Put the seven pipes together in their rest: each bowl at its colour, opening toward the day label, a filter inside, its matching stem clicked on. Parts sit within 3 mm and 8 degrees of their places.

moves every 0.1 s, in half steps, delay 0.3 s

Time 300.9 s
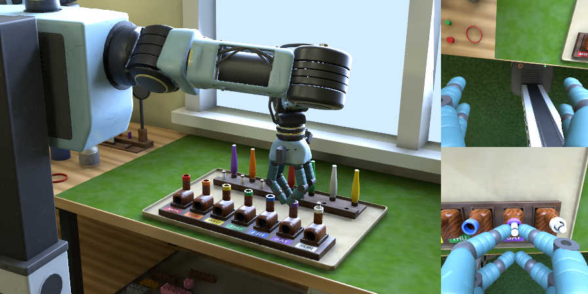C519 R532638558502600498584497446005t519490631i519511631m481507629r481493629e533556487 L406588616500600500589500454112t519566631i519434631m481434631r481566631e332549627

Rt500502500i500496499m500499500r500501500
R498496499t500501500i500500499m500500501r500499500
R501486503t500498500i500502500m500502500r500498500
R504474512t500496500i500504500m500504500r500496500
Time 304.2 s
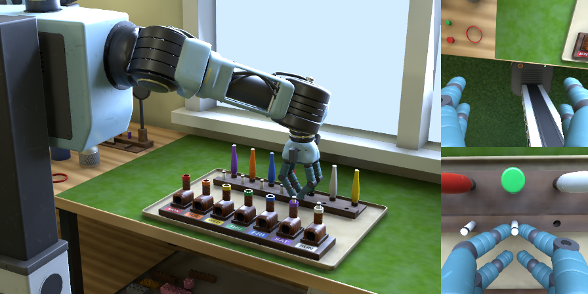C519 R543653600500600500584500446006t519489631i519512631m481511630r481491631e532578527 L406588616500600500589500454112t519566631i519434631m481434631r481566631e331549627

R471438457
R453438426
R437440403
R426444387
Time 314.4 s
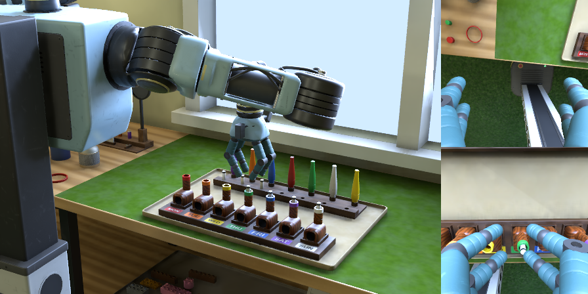C519 R512633587500600499584499446027t519478631i519522631m481520631r481482631e535572513 L406588616500600500589500454112t519566631i519434631m481434631r481566631e332549627

R523560589t500501500
R519546563
R514532540
R508518520
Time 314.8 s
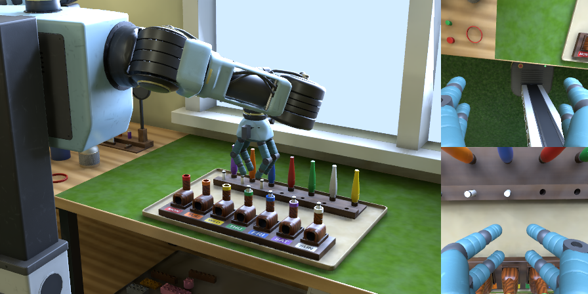C519 R516642609499600499584500446028t519478631i519522631m481521631r481479631e530578532 L406588617500600500589500454112t519566631i519434631m481434631r481566631e332549627

hold
hold
hold
hold
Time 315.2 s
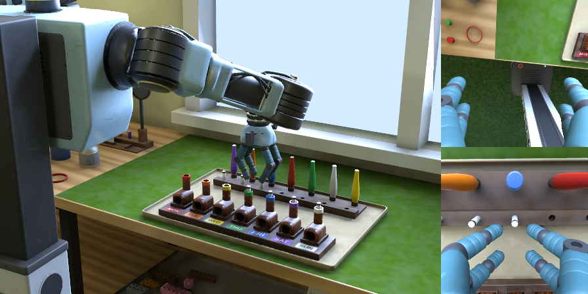C519 R518648616500600499584500446027t519479631i519522631m481522631r481479631e526580541 L406588617500600500589500454112t519566631i519434631m481434631r481566631e332549627

hold
hold
R499514497t500506499i500494499m500496500r500504500
R499528497
R498528496t500506500i500494500m500496501
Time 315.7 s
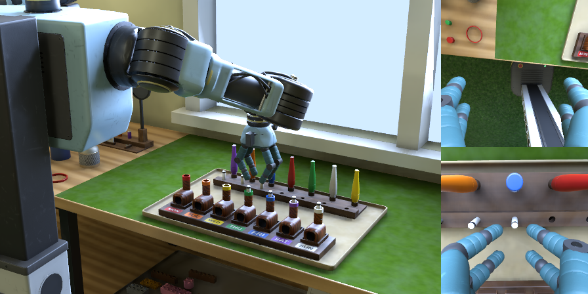C519 R518648616500600500584500446027t519479631i519522631m481522631r481479631e526580541 L406588617500600500589500454112t519566631i519434631m481434631r481566631e331549627

R498518496t500504500i500495500m500496500r500504500
R498508499t500504500i500496500m500495500r500504500
Rt500505500i500495500m500494500r500504500
Rt500504500i500495500m500495500r500504500
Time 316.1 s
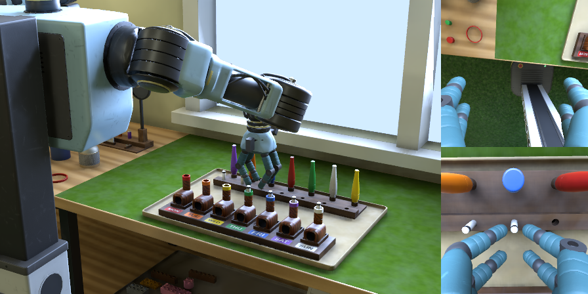C519 R519651616500600500584500446017t519484631i519517631m481519631r481482631e525582541 L406588617500600500589500454112t519566631i519434631m481434631r481566631e332549627

Rm500495500r500504500
R499498497t500499500i500501500r500504500
Rt500502499i500496499m500497499r500502499
R499490497t500505498i500493497m500495497r500504498
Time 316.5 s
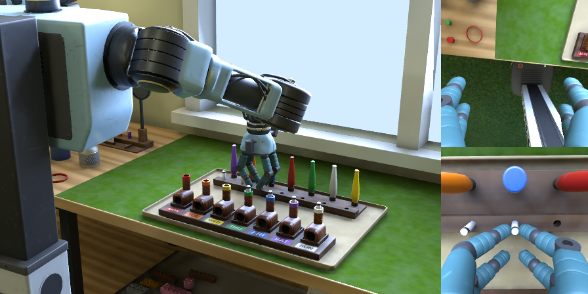C519 R518653616500600500584500446007t519489631i519512631m481512631r481487631e525582541 L406588617500600500589500454112t519566631i519434631m481434631r481566631e332549627

R499478497
R499462497m500496498
R496450495
R487440480
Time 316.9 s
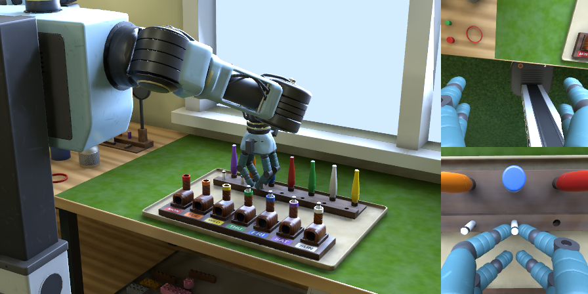C519 R518652616500600500584500446005t519490631i519511631m481508630r481491630e525582541 L406588617500600500589500454112t519566631i519434631m481434631r481566631e332549627

R473436458
R454438429
R438442402
R427446385
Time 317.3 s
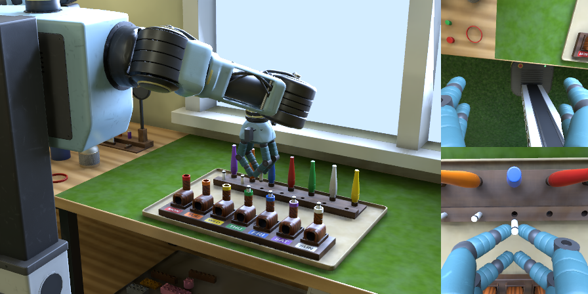C519 R517643614501600500584500446005t519490631i519511631m481506629r481492629e527579539 L406588617500600500589500454112t519566631i519434631m481434631r481566631e331549627

R425450381
R428466391
R437484403
R450496427
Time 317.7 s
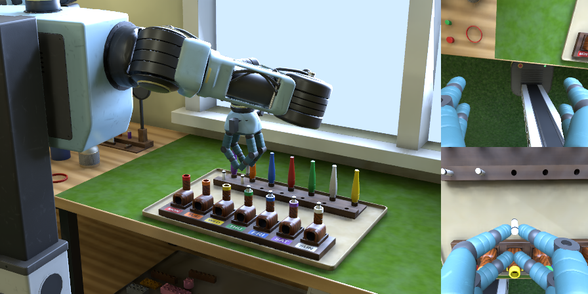C519 R508634601501600501584500446005t519490631i519511631m481506629r481492629e532576527 L406588616500600500589500454112t519566631i519434631m481434631r481566631e331549627

R466502449
R483504472
R492502487
R496500495499500502500
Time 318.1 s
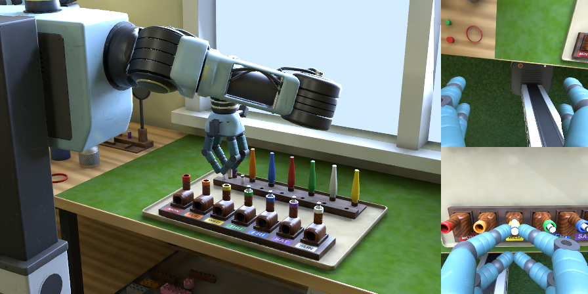C519 R497630583501600501584500446005t519490631i519511631m481506629r481492629e535573517 L406588616500600500589500454112t519566631i519434631m481434631r481566631e332549627

hold
hold
R500504500498500499500
R499510502
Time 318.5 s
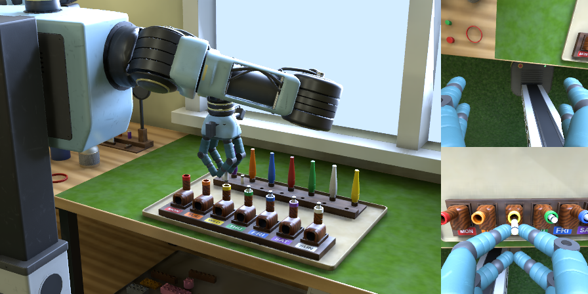C519 R495630580500600500584500446005t519490631i519511631m481506629r481492629e535573515 L406588617500600500589500454112t519566631i519434631m481434631r481566631e332549627

R499518502499500497500
R499522502
R498524499
R499526497
R499524497
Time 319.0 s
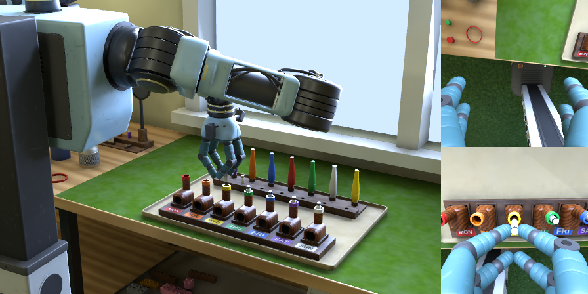C519 R495631581501600499584499446005t519490631i519511631m481506629r481492629e535574516 L406588616500600500589500454112t519566631i519434631m481434631r481566631e332549627

R499522497
hold
R498506499
hold
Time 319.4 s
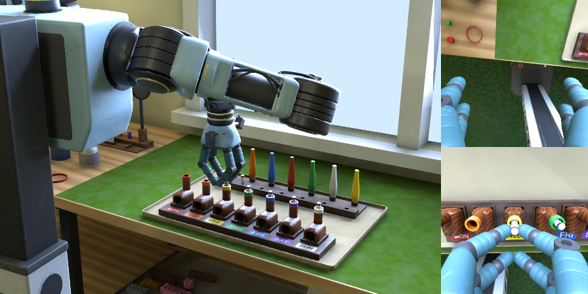C519 R495636581501600499584499446005t519490631i519511631m481506629r481492629e534576516 L406588616500600500589500454112t519566631i519434631m481434631r481566631e332549627

hold
hold
R499498497t500502499i500497499
R501494498t500499500i500499500m500499500r500499500
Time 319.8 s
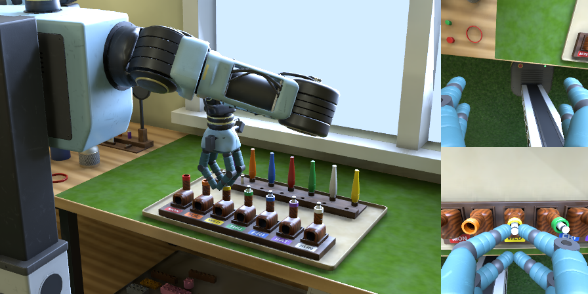C519 R495638581501600500584499446005t519490631i519511631m481506629r481492629e534576516 L406588616500600500589500454112t519566631i519434631m481434631r481566631e332549627

R502486504t500498500i500502500m500502500r500498500
R506476513t500496500i500504500m500505500r500495500
R515468543t500490500i500510500m500511501r500490501
R524468576m500512502
R527484609m500510502r500492501
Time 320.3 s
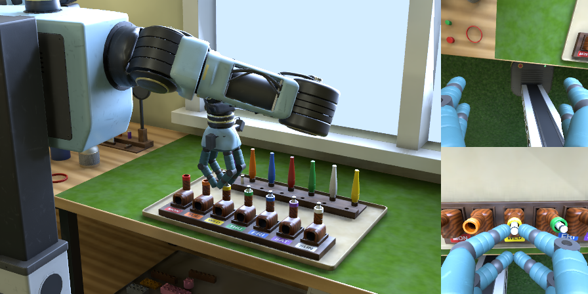C519 R496637581501600499584499446008t519488631i519512631m481507629r481490629e534576516 L406588616500600500589500454112t519566631i519434631m481434631r481566631e332549627

R526508627502500501500m500507501r500495501
R524536631502500501500i500501500
R523556625
R524562609
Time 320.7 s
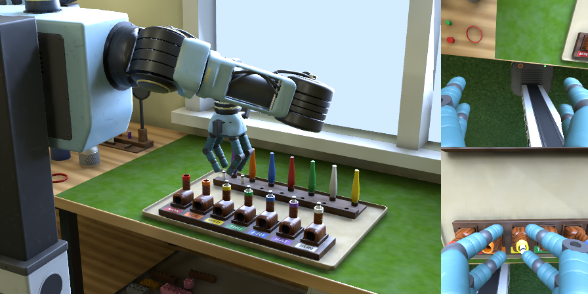C519 R500633595501600499584499446026t519479631i519521631m481518630r481481630e533576524 L406588616500600500589500454112t519566631i519434631m481434631r481566631e332549627

R524560590
R520546564
R514532540
R508518520
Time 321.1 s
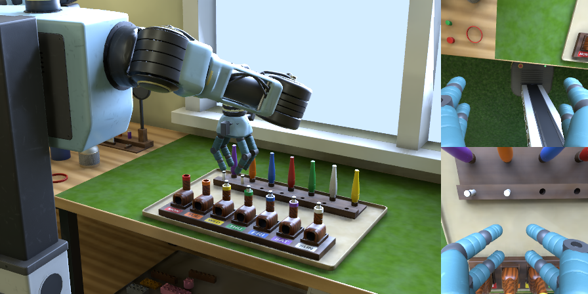C519 R504642617500600498584499446027t519478631i519522631m481521631r481479631e525580542 L406588617500600500589500454112t519566631i519434631m481434631r481566631e332549627

hold
R502502501503500499500
hold
hold
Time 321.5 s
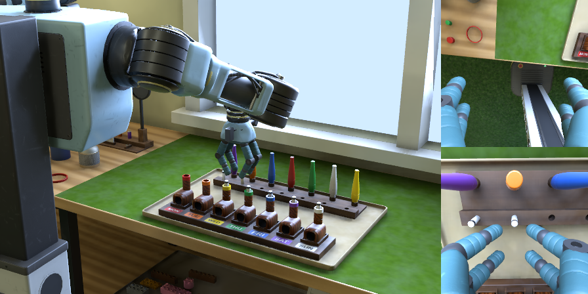C519 R506648624500600499584499446027t519478631i519522631m481521631r481479631e520582549 L405588617500600500589500454112t519566631i519434631m481434631r481566631e332549627

hold
hold
hold
R502500497
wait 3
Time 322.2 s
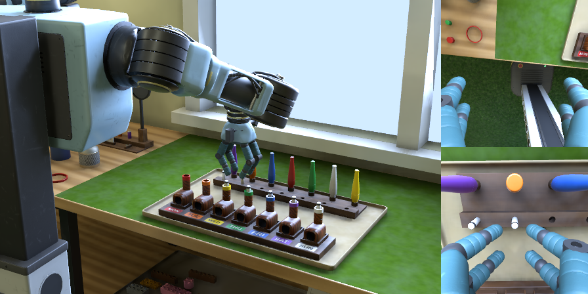C519 R506648624500600500584500446027t519478631i519522631m481521631r481479631e520582549 L405588617500600500589500454112t519566631i519434631m481434631r481566631e331549627

R499514497t500505500i500495500m500496500r500504500
R498526496
R497528498t500505500i500495500r500504500
R497518498t500505500i500495500m500496500r500504500
Rt500505500i500495500m500496500r500504500
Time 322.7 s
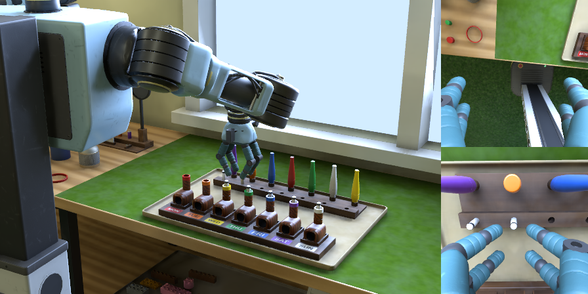C519 R507649624500600500584500446025t519479631i519521631m481521631r481479631e520582549 L405588617500600500589500454112t519566631i519434631m481434631r481566631e331549627

Rt500505500i500495500m500496500r500504500
Rt500505500i500495500m500496500r500504500
Rt500503500i500496500m500496500r500504500
Rt500501500i500499500m500496500r500504500
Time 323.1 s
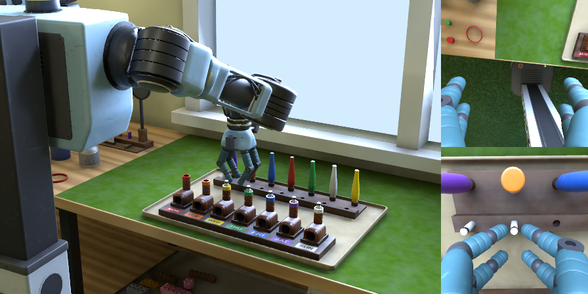C519 R506653624500600500584500446012t519486631i519515631m481516631r481484631e519584549 L405588617500600500589500454112t519566631i519434631m481434631r481566631e332549627

Rt500502499i500496498m500499499r500501499
R501490498t500505498i500492497m500496498r500505498
R501478498r500504498
R499462497m500496499
